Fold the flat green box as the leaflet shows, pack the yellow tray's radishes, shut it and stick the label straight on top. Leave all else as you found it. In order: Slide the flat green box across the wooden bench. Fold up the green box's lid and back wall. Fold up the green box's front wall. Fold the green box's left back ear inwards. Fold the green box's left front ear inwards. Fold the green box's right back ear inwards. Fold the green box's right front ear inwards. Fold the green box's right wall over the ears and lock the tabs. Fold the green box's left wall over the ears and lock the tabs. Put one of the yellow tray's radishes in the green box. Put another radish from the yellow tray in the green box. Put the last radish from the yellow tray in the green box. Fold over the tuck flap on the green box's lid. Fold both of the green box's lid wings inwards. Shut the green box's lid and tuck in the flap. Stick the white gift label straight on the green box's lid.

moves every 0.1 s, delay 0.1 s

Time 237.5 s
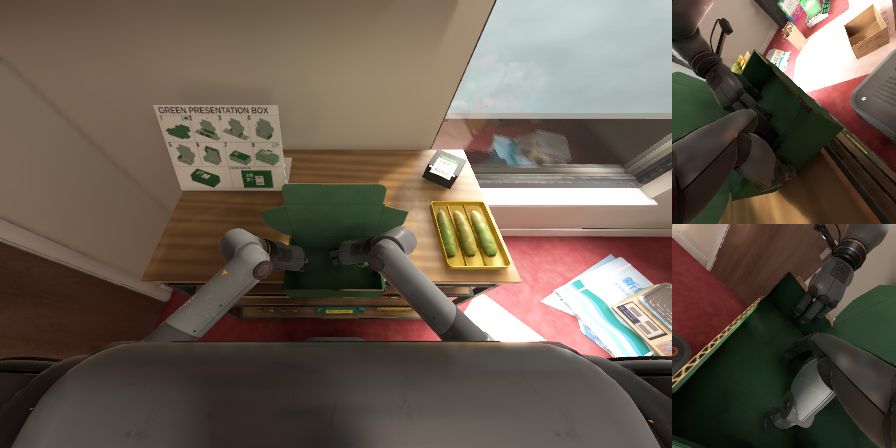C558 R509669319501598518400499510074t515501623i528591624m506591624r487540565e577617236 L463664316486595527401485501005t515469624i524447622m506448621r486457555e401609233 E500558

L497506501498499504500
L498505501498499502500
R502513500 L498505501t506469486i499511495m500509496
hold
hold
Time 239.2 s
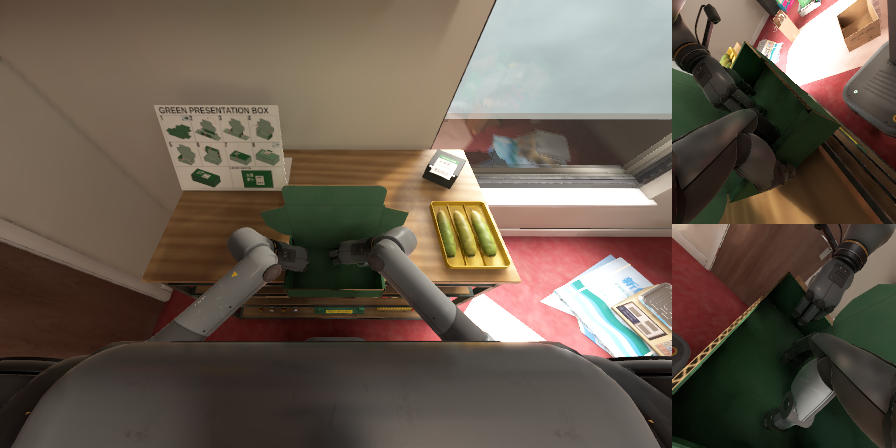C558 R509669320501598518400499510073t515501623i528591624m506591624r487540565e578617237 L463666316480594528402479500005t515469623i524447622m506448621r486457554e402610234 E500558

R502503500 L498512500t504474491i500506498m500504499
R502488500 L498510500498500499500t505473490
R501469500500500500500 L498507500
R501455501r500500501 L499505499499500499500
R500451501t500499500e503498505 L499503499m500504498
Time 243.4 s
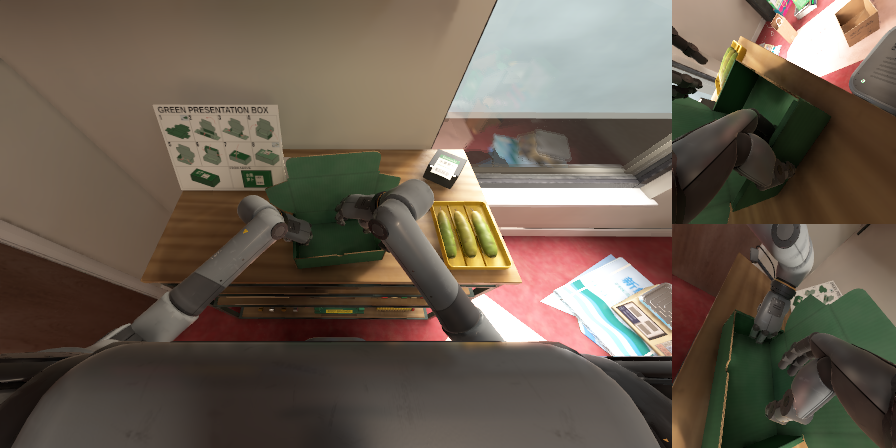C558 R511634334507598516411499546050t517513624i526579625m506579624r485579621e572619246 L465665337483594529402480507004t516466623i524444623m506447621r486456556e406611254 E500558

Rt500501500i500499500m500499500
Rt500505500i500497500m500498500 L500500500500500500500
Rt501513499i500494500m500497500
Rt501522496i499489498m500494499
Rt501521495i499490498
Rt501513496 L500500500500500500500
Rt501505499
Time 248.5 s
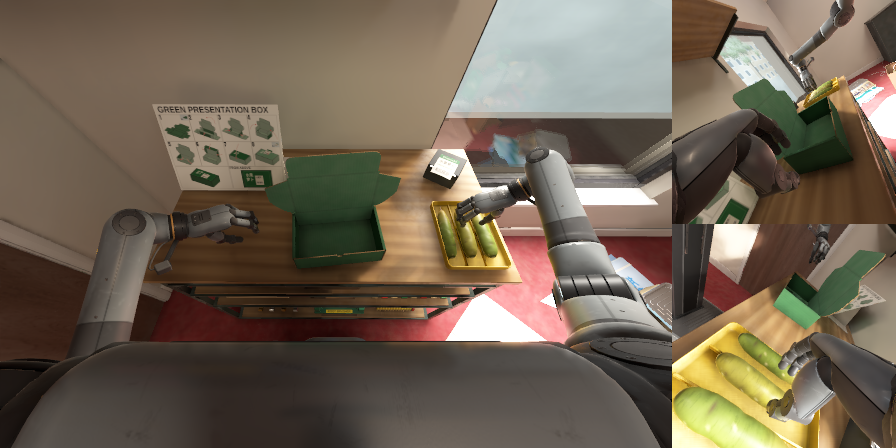C558 R610653347500600500400500502048t517515623i526578625m506579624r485579621e601593270 L436632325538590519419543459037t517480623i526427624m506427625r487459567e403609223 E500558

R499523499
R499515500
R500512500
R500512500
R499512499
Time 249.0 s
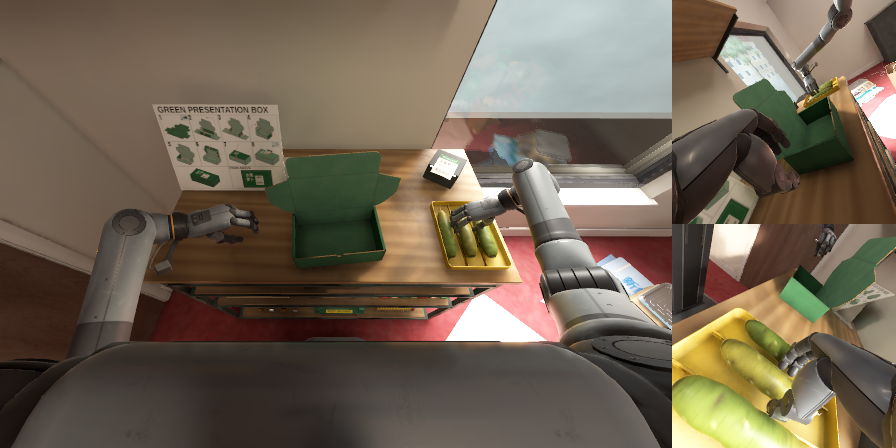C558 R610663348500600500400500502047t517515623i526578625m506577624r485579621e598594274 L436632325538590519419543459037t517480623i526427624m506427625r487459567e403609223 E500558

R499511499
R499507500m500505501
Rt499497500
Rm500506502
Rm500507502
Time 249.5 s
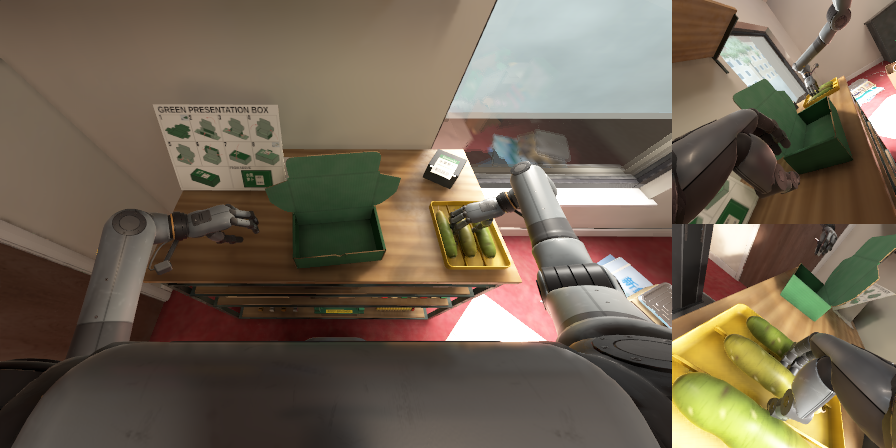C558 R610665348499600501400499502044t517517623i526578625m506575624r485579621e598594275 L436632326538590519419543459037t517480623i526427624m506427625r487459567e403609223 E500558

Rt499501501i500497500m500501502r500497500
Rt500504500i500495500m500497501r500495500
hold
Rt500505500i500495500m500496501r500495500
Rt500504500i500495500m500496501r500495500
Ri500495500r500495500
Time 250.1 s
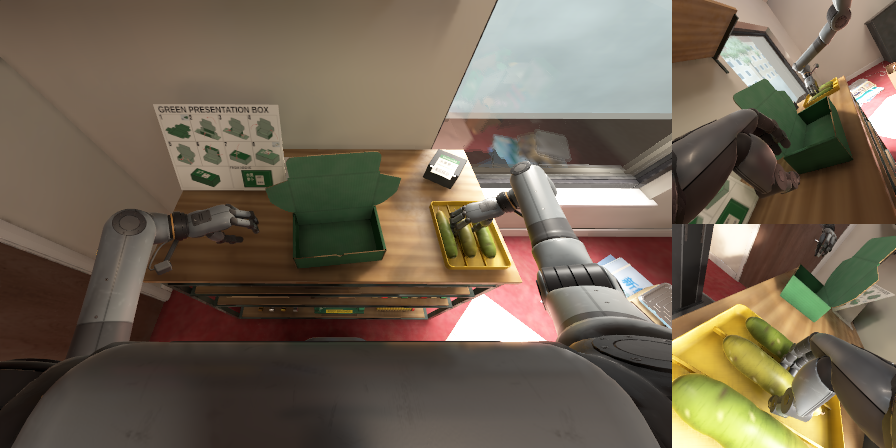C558 R610665348499600501400499502035t517521624i526573625m506572624r485572621e598594275 L436632326538590519420543459037t517480623i526427624m506427625r487459567e403609223 E500558

Rt500500499i500499500m500501500r500495500
Rt501508499i500496499m500499500
Rt501516497i499492498m500497499
Rt502522495i499488497m500494499r500497499
Rt502520495
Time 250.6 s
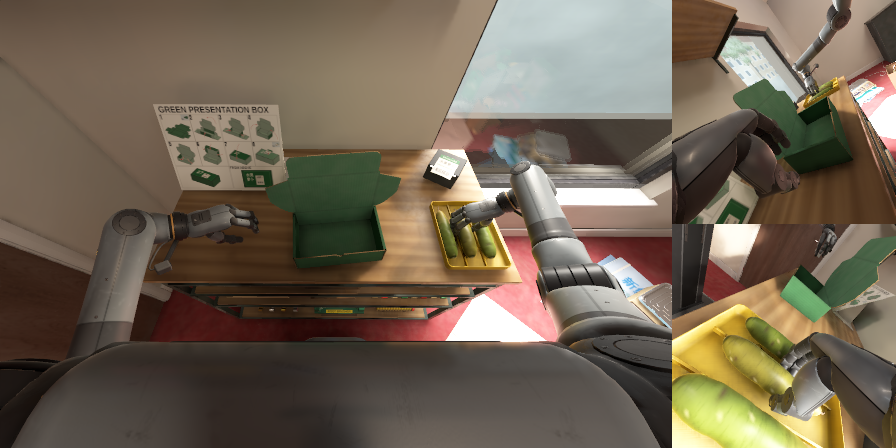C558 R610665348499600501400499502032t517524623i526571625m506572624r485570621e598594275 L436632326538590519420543459037t517480623i526427624m506427625r487459567e403609223 E500558

Ri499488497m500493499r500496499
hold
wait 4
Re507493499
R501507500e512488499
Re512487499
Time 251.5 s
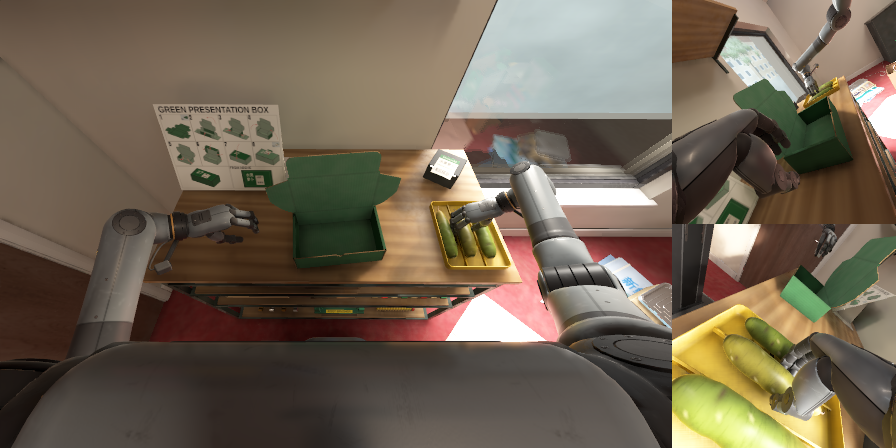C558 R610665348499600501400499502031t517524623i526571624m506572624r485569621e601592275 L436632326538590519419543459037t517480623i526427624m506427625r487459567e403609223 E500558

R501507499e511487500
Re511486502
Re509486503
R501505499
R501501499e506494499
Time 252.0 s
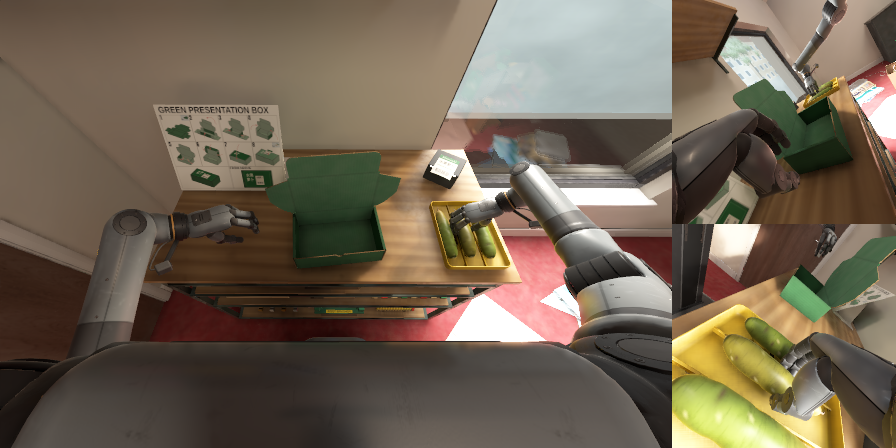C558 R610665348499600501400499502031t517524623i526571624m506571624r485569621e606585276 L436632326538590519420543459037t517480623i526427624m506427625r487459567e403609223 E500558

R500495499
R498485499
R494476499500503500500
R486471498501506502500
R477471498502509503500
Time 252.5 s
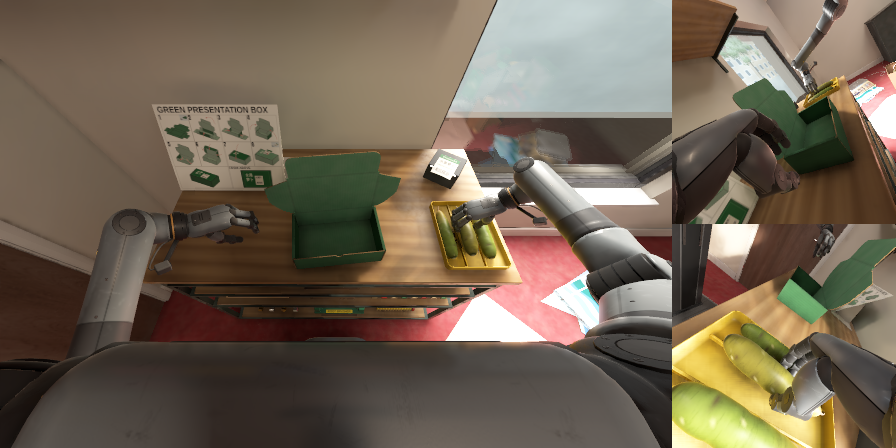C558 R607658347500600501400500505031t517524623i526571624m506571624r485569621e611581268 L436632325538591519419543459037t517480623i526427624m506427625r487459567e403609223 E500558

R468473498503513504500
R462477497503516504500e516488469
R459480497504517505500e514487472
R458484497504517505500
R457489497504517505500
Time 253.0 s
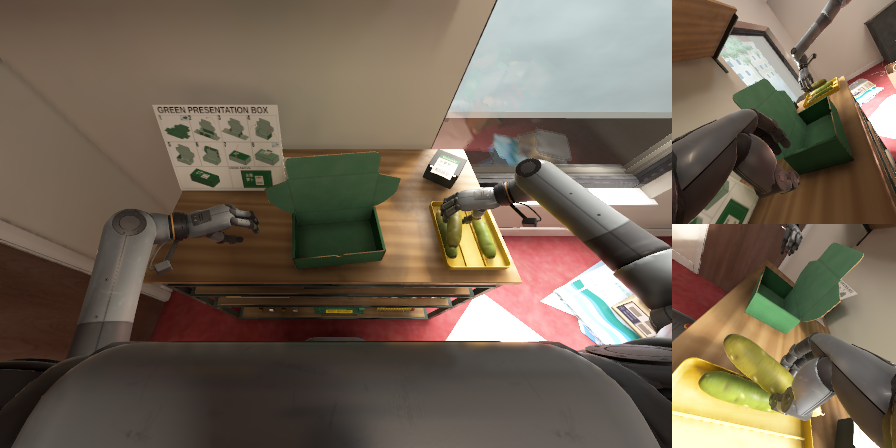C558 R588646347495600508405492531031t517524623i526571624m506571624r485569621e619575253 L436632325538590519419543459037t517480623i526427624m506427625r487459567e403609223 E500558

R457492497504517505500
R457494497504517505500
R458495497504517505500
R458496496504517506500
R457496496504516506500
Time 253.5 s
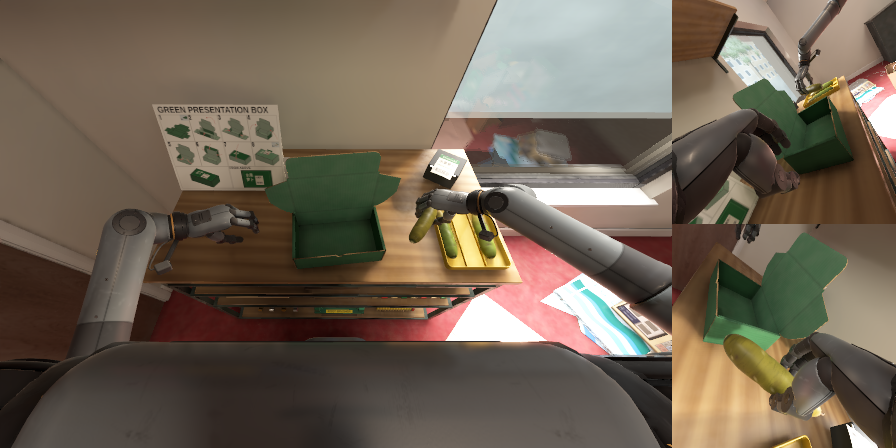C558 R565643346491598517421482559031t517524623i526571624m506571624r485569621e620574245 L436632325538590519419543459037t517480623i526427624m506427625r487459567e403609223 E500558

R456496497504516505500e477550478
R456496497504517505500e462565474
R458496498504518505500e451566473
R459496498504518504500e442560476
R458497498504518504500e434552478
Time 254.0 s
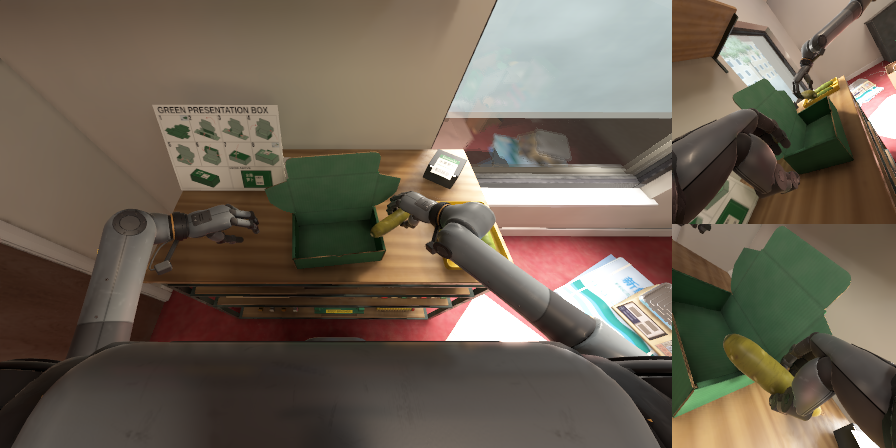C558 R542641345489595528445471578031t517524623i526571624m506571624r485569621e599604233 L436632325538591519419543459037t517480623i526427624m506427625r487459567e403609223 E500558

R458497498504518504500e428543479
R457498497504518504500e425533481
R457499498503518504500e429522484
R457501499503516504500e441512491
R459505500503514503500e458506498
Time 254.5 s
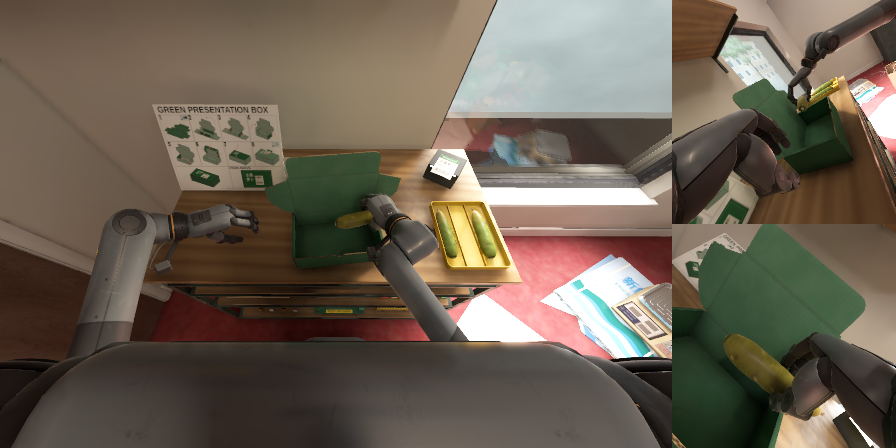C558 R521640344492593537472462588031t517524623i526571624m506571624r485569621e569619225 L436632325538591519419543459037t517480623i526427624m506427625r487459567e403609223 E500558

R462513502502511502500e474504506
R466521504502507502500e489503514
R473531505t500519495m500494498r500496499e505503521
R482536506e516502526
R490536505500500501500e519500526
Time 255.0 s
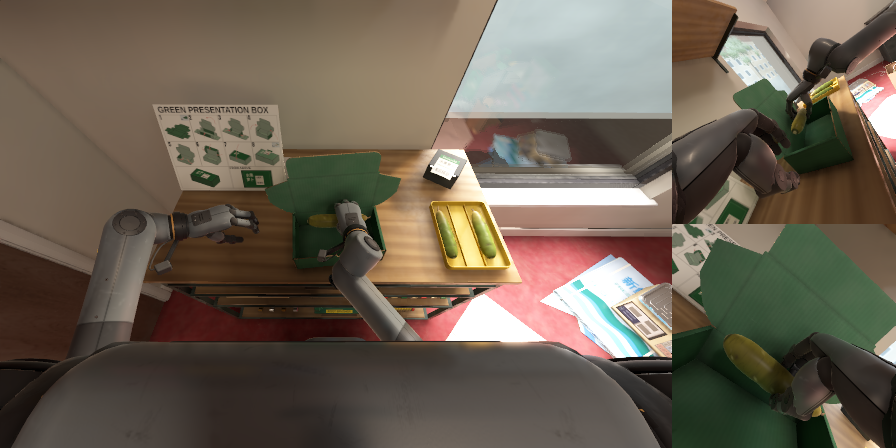C558 R501651346496591542490458590031t517524623i526571624m506571624r485569621e559621233 L436632325538590519419543459037t517480623i526427624m506427625r487459567e403609223 E500558

R496532504e516498521
R499525502e507499512
R500517501
R500510500
R500504500
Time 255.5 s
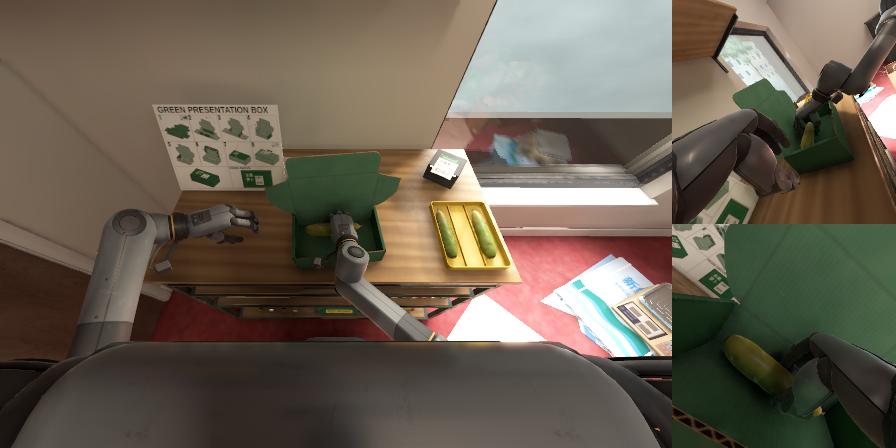C558 R500665348496591542490458590031t516524623i526571624m506571624r485569621e562621239 L436632325538590519419543459037t517480623i526427624m506427625r487459567e403609223 E500558

hold
hold
hold
hold
R500501499t501512498i500493499m500496499r500498499
Rt500502500i500499500m500499500r500499500
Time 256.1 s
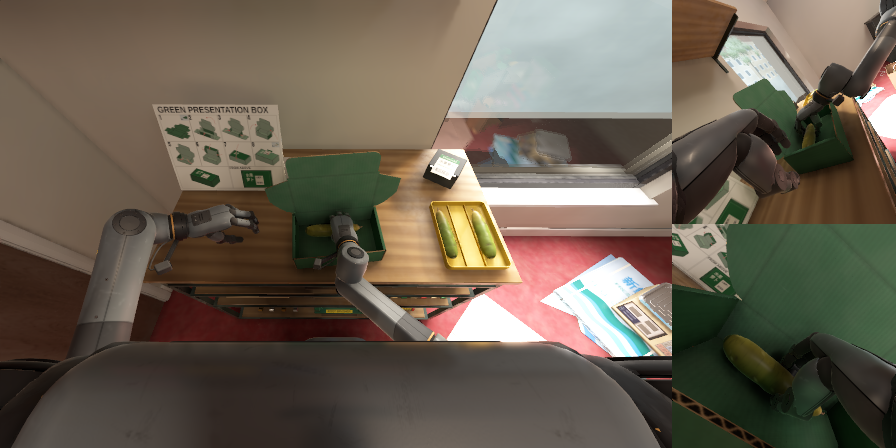C558 R500666348496591542490458590031t516524623i526571624m506571624r485569621e562621239 L436632325538590519419543459037t517480623i526427624m506427625r487459567e403609223 E500558

Rt500499500i500501500m500501500r500501500
R500500499t500498500i500501500m500501500r500501500
R501493499t500498500i500502500m500502500r500502500
R501484498t500497500i500502500m500502500r500503500
R503472496t500493500i501506500m500506500r499508500
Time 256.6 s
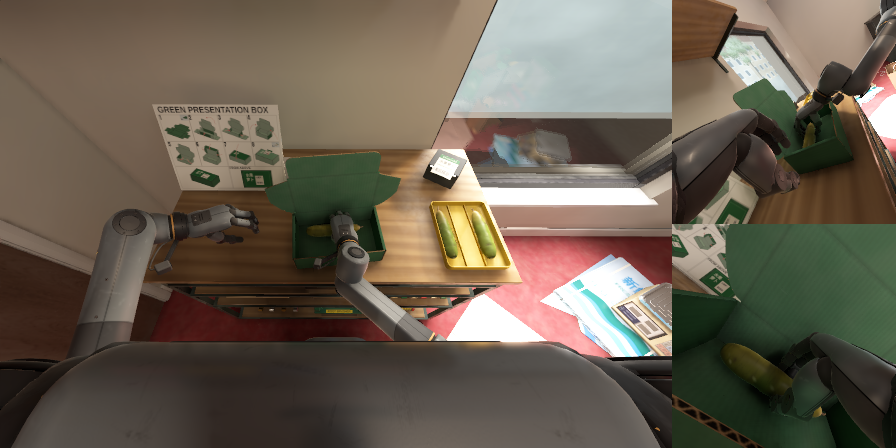C558 R500664348495591542490458590036t516521623i526574625m506573625r485571621e562621239 L436632325538590519419543459037t517480623i526427624m506427625r487459567e403609223 E500558

R506464494t500494500i500504500
R511461493500498499500i500503500e516497496
R518464493499496499500
R525473495498493498500
R531483497498489497500
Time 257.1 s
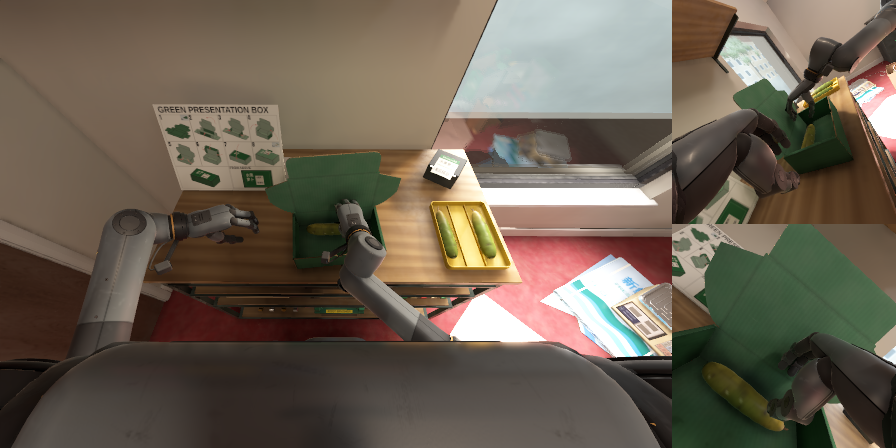C558 R507645344494591540484459590047t516515623i526578625m506579625r485579621e573619236 L436632325538590519419543459037t517480623i526427624m506427625r487459567e403609223 E500558

R534492500498486496500
R537498502497484496500 L500500500
R537501502496483496500
R537501503496482496500
R537502502496482496500
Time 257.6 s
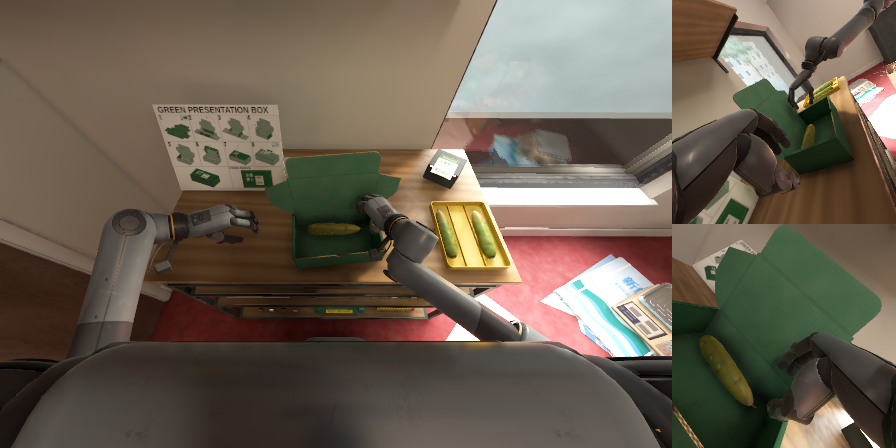C558 R526643344490594532455467583047t516515623i526578625m506579625r485579621e601603242 L436632325538590519419543459037t517480623i526427624m506427625r487459567e403609223 E500558

R537502502496482496500
R536502502496482496500
R536502502496483495500
R533502502496485496500
R530502502496486496500
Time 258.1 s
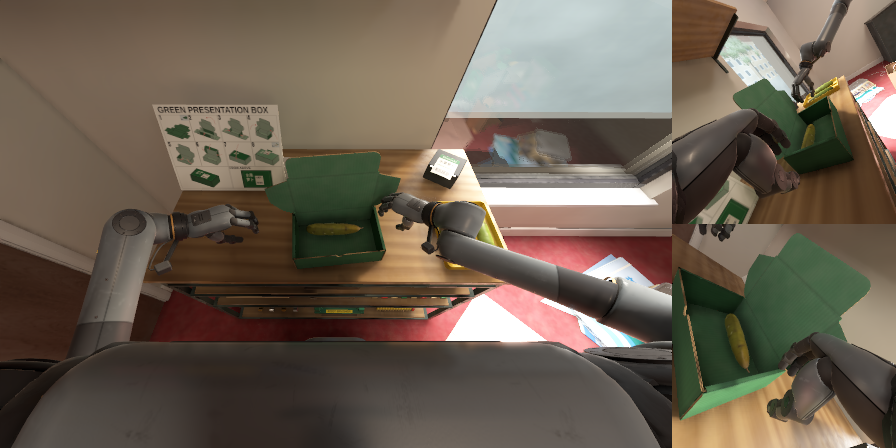C558 R546644345489597522428477566047t516515623i526578625m506579625r485579621e620570255 L436632325538590519419543459037t517480623i526427624m506427625r487459567e403609223 E500558

R526502502496488497500e504445528
R520501502497492498500e499460522
R515502501498495498500e497468518
R515502501498495497500e496475516 Le499499500
R513501501499495497500e495480513 Le499499499
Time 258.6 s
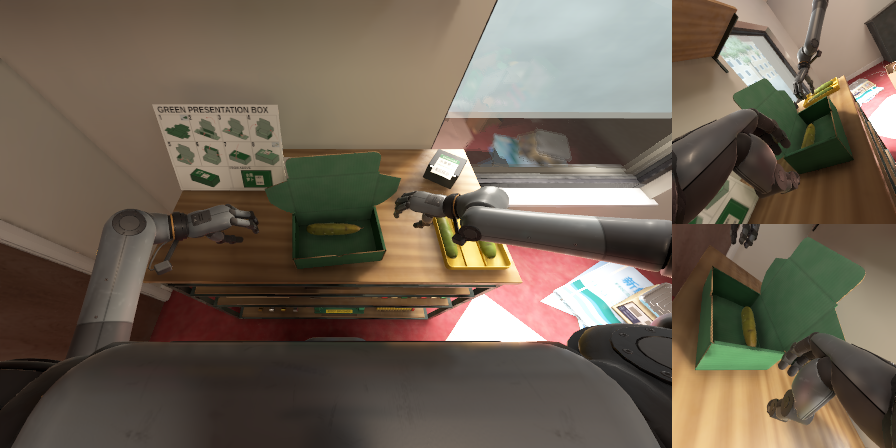C558 R558644346491598517418483555047t516515623i526578625m506579625r485579621e621548267 L436632325538590519419543459037t517480623i526427624m506427625r487459567e403609223 E500558

R510501500499495498500e498493506
R511500501498494498500e500501499
R520501501497490498500e502511495 Le499500500
R531502502496486497500
R537503503496483496500
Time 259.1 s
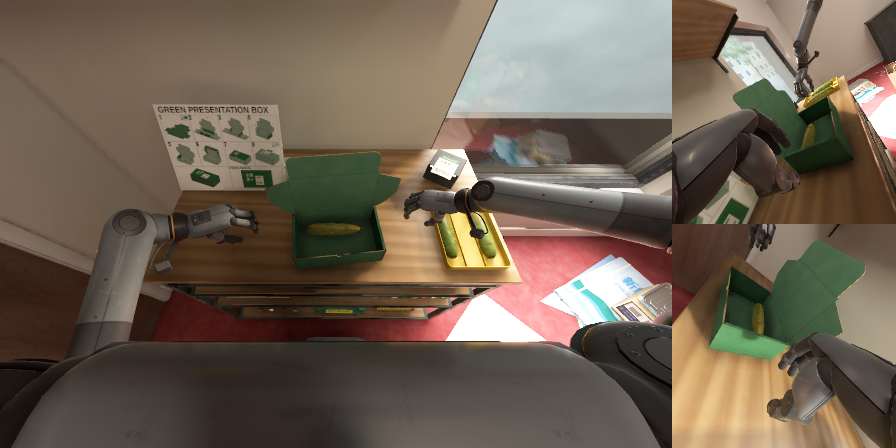C558 R565644346492599513411487544047t516515623i526578625m506579625r485579621e621548267 L436632325538590519419543459037t517480623i526427624m506427625r487459567e403609223 E500558

R538503504496482495500
R537505503496482495500
R536506502496483495500
R533506502496485496500
R529505502497487496500
